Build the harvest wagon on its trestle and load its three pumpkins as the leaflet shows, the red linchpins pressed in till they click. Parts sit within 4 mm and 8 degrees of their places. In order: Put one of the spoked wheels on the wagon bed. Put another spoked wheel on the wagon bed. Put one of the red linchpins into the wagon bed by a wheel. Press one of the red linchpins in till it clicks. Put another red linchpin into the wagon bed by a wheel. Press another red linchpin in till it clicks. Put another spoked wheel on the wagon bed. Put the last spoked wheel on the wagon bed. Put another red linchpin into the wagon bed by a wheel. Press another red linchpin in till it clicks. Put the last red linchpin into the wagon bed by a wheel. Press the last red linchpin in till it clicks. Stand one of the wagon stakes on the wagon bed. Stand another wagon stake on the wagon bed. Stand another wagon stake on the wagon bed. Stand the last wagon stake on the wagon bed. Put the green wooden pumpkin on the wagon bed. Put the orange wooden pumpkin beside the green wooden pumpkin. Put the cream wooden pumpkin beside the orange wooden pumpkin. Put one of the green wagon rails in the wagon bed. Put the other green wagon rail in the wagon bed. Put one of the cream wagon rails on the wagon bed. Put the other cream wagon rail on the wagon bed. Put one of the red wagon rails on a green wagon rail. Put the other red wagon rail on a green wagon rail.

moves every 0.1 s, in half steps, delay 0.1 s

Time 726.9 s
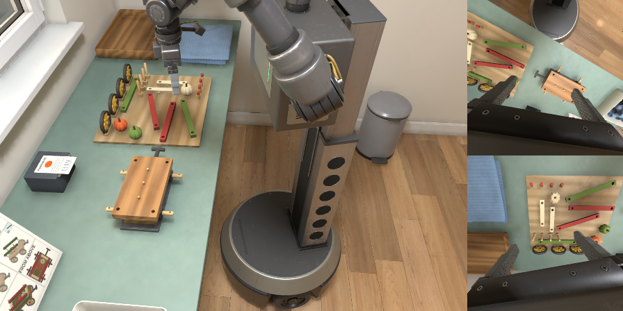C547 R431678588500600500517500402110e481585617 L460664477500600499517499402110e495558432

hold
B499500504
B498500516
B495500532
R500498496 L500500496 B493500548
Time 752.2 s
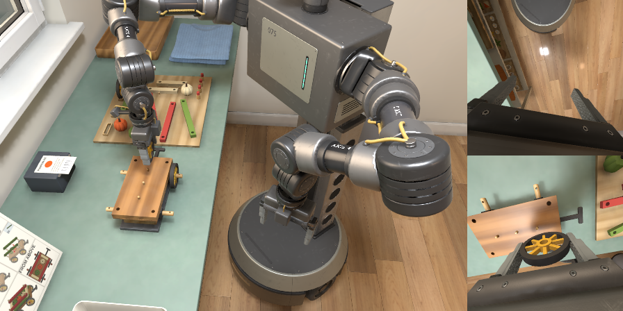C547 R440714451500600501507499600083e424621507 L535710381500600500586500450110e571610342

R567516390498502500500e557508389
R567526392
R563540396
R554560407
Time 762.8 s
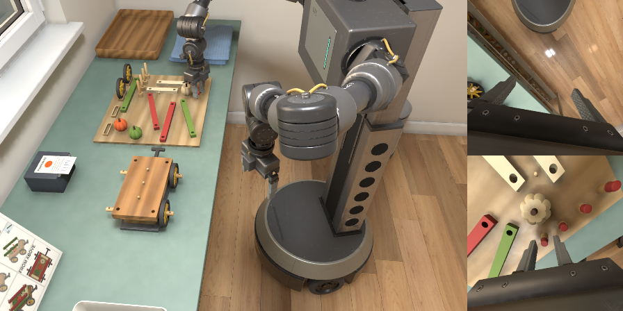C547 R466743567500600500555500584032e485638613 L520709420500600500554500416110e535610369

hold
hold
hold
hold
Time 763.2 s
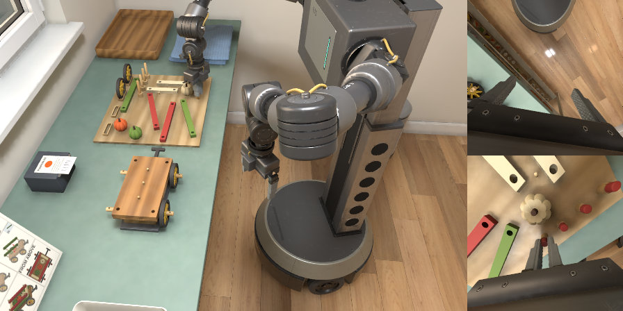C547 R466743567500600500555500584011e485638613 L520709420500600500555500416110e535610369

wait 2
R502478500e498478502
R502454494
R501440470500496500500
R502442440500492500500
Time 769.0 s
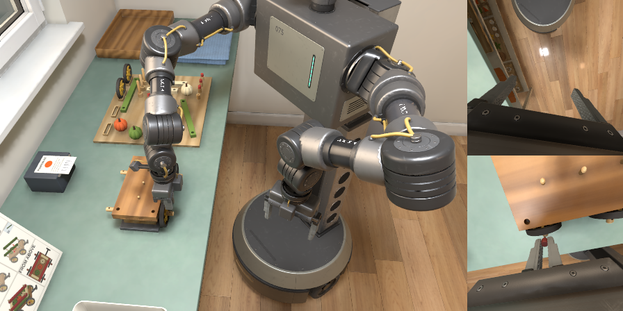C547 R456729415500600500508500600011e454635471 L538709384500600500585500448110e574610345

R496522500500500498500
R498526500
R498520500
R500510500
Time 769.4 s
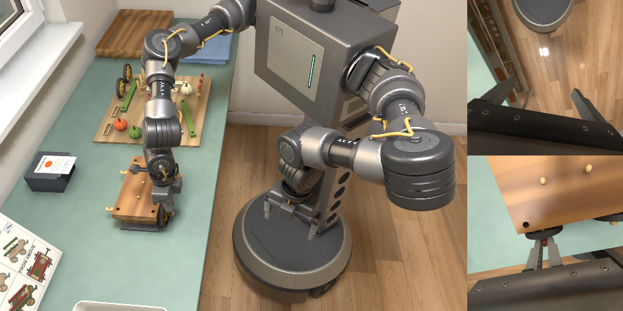C547 R456732415501600500508500600011e455638471 L538709384500600500585500448110e574610345

hold
hold
hold
R500510500
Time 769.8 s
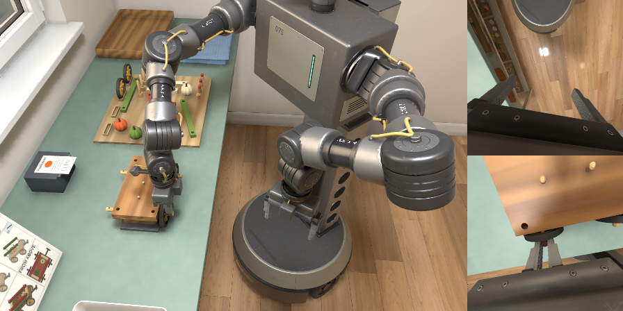C547 R456734415500600500508500600011e455639471 L538709384500600500585500448110e574610345

R500518500
R500516500
R500510500500500500510
hold
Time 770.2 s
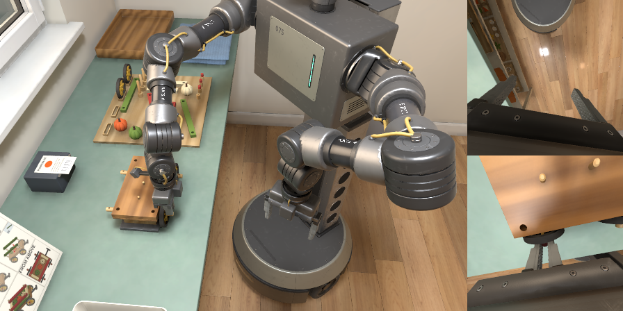C547 R456736415500600500508500600011e455640470 L538709384500600500585500448110e574610345

hold
hold
R500494500
R500474502500498500500
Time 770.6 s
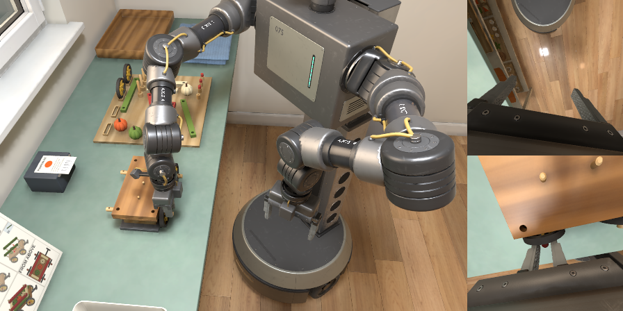C547 R456736415500600500508500600021e455641470 L538709384500600500585500448110e574610345

R498454502500492500540e494458504
R490448502500470504540
R482454502502444506540
R478468501504428506540
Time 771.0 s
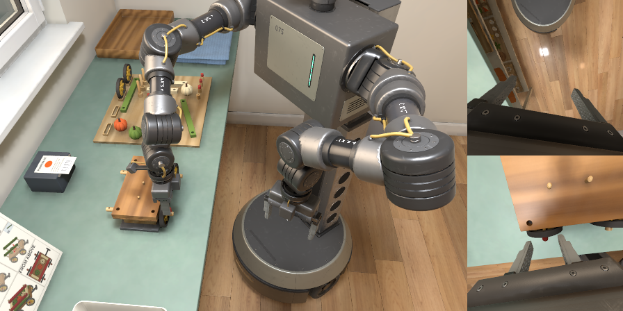C547 R454728415499600500494500600057e455634471 L538709384500600500585500448110e574610344

R476480501504424506535
R474490501504422506500
R474494501504422506500e504488498
R474496501506422506500e502494500
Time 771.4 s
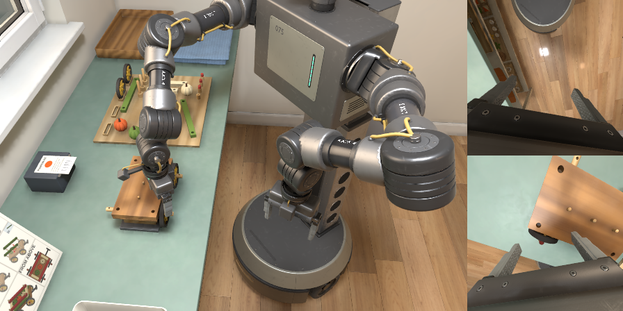C547 R449724415494600501443496582099e456627470 L538709384500600500585500448110e574610344

R476498503508422506500e500502500
R476500501508422508500e498510500
R476504501508424506500e496512502
R478510503508434506500e496516502
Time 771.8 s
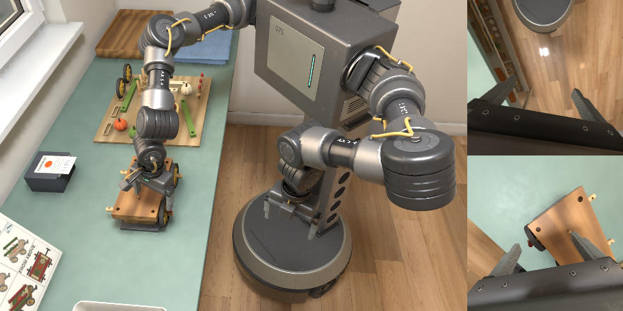C547 R444724416489599501409489539099e456627470 L538709384500600500585500448110e574610345

R482514504508446504500e498518500
R490512502504468502500e498514500
R496506500502488502500e502506498
hold
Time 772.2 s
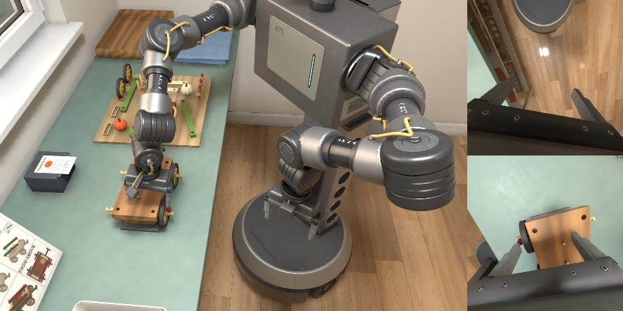C547 R441726416486599501401486508099e456630470 L538709384500600500585500448110e574610345

hold
hold
hold
R498514502
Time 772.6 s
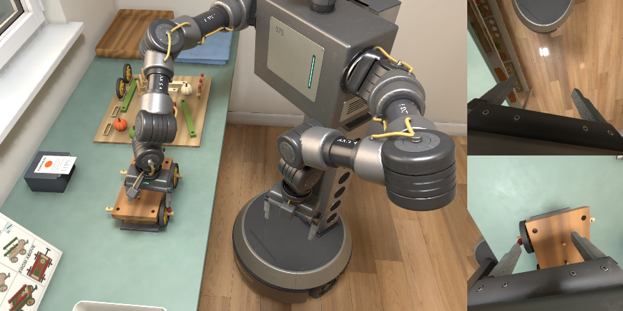C547 R441726416485599502401485507099e456630470 L538709384500600500585500448110e574610345

R494526502
R496530502
R498524500498500500500
R500522500498500502500
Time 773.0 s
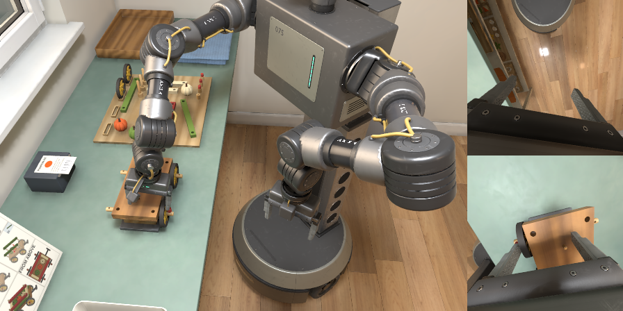C547 R441731416486599502401486508099e456633470 L538709384500600500585500448110e574610345

R500524500500500504500
R500524500
hold
hold
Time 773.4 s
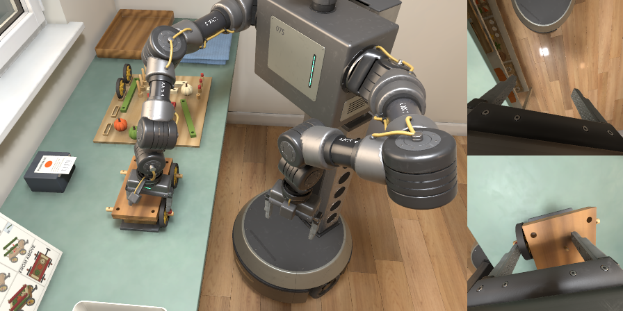C547 R441732416484599501402484508099e457635469 L539709384500600500585500448110e574610345

R500518500500500500500
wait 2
R500488500
R500458504
R495442520498506498500
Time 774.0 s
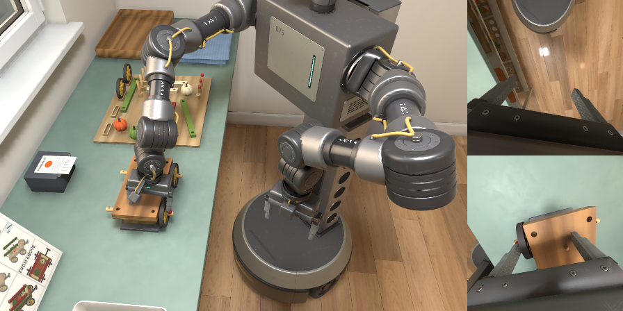C547 R441730416484599501402484507099e456634469 L538710384500600500585500448110e574611345

R497448544498510496500
R494464576498516492500
R491476602496522490500
R489488618496526488500
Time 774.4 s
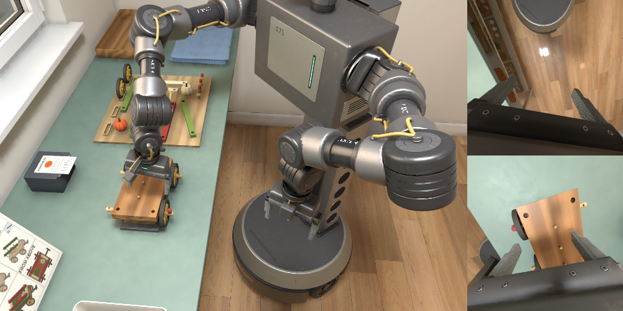C547 R440721427487599501402487516099e448625479 L539709384500600500585500448110e574610345

R489494620496528486500
R491498616498526486500
R493500606500524488500
R494500582500518490500
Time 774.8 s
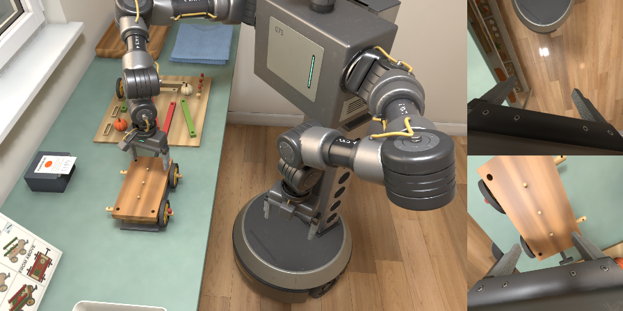C547 R438719451496600500406496534099e433623502 L538709384500600500585500448110e574610345

R497502558500512492500
R499502530500506496500
hold
R500500500
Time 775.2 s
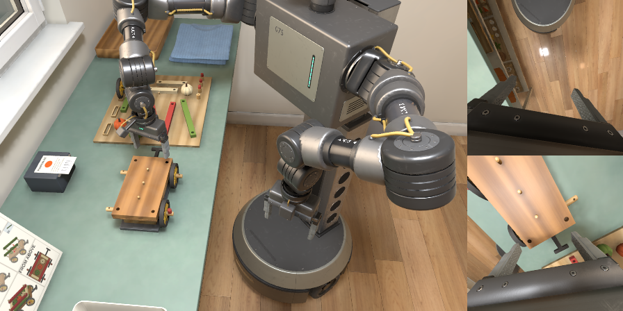C547 R437720461500600499409500541099e429624515 L538709384500600500585500448110e574610345

hold
hold
B498500496
B493500485
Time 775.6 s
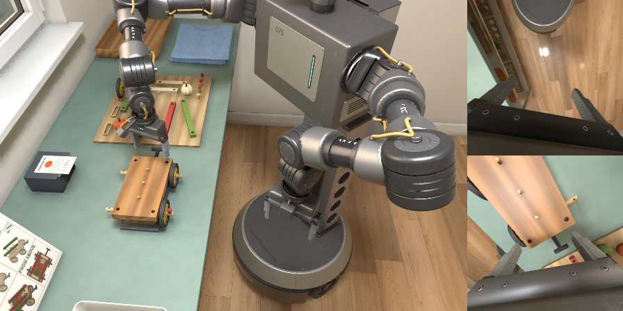C547 R437720461500600500409500541099e429624515 L538709384500600500585500448110e574610345

B485500470
R502498506500502500500 B477501457
R502498508 L500496506 B471501448
B467501443
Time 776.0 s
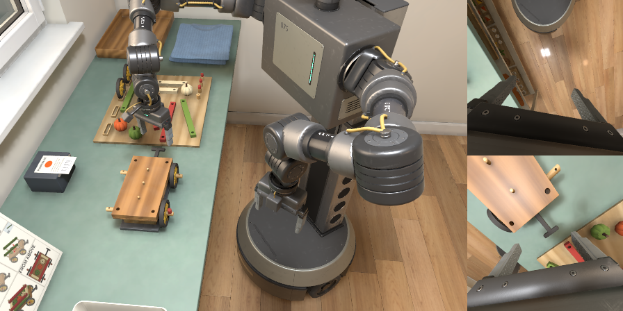C547 R440720481500600500415500553099e436624532 L531710392500600500578500438110e564610348

R502498502 B465501440
L500502498 B465501437
B469501441
B473500449
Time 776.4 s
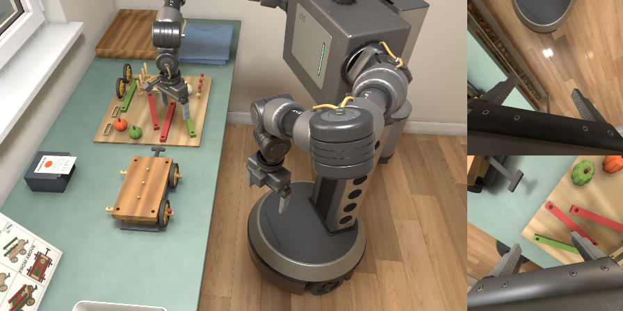C547 R453720514500600500427500568099e458624565 L524709409500600500565500424110e548610359

B479500461
L500500496 B486499475
R500500494 L502502494 B494499489
R498500492
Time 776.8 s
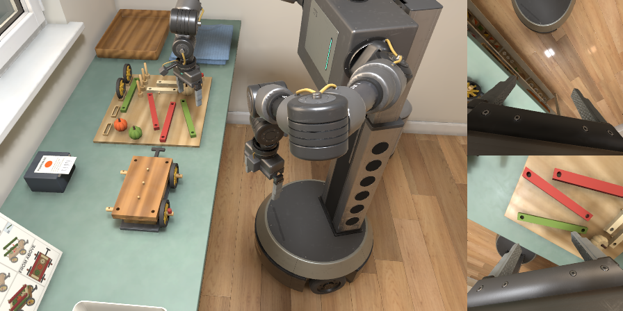C547 R462719530500600499434500575099e475624583 L523709419500600500557500418110e539610368

hold
hold
R500500504
hold
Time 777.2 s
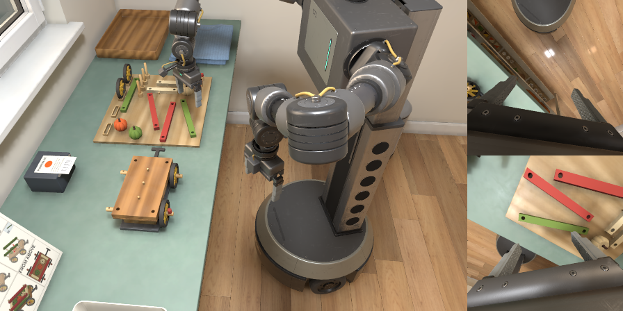C547 R461720529500600500434500575099e476624582 L522710418500600500557500418110e539611368

hold
L500500498
hold
hold
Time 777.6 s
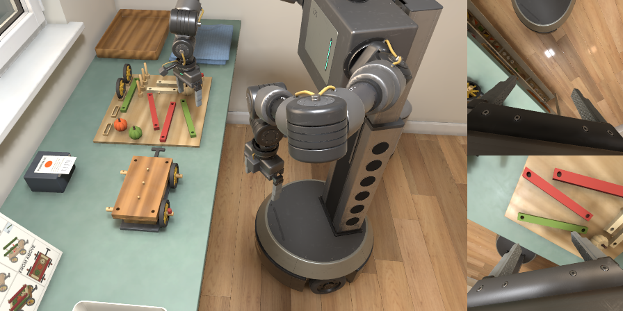C547 R462720530500600500434500575099e476624583 L522709418500600500556500417110e539611368

hold
R503500522500510500460 B500500500
R505504546500520500460
R506508574500534500460
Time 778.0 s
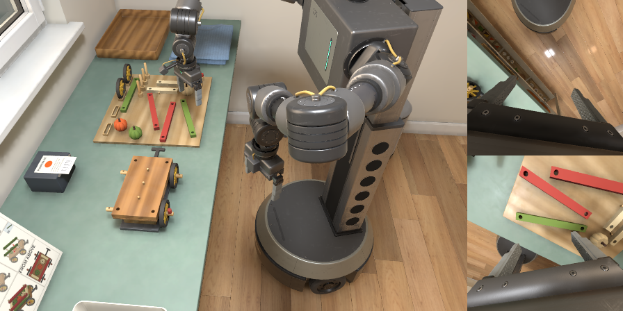C547 R462720532500600500438500578099e476624584 L522709418500600500556500417110e539610368

R508510596500542500460
R509510610500550500460
R511514616500552500467
R513518616500552500500e543512601
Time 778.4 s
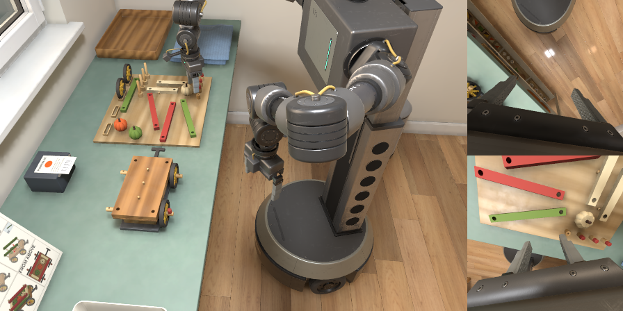C547 R464722552500600500465500594048e480626602 L522709419500600500556500417110e539611368

R513524614500552500500e548512593
R509528602500546500500
R508534582500536500500
R505538550502522500500
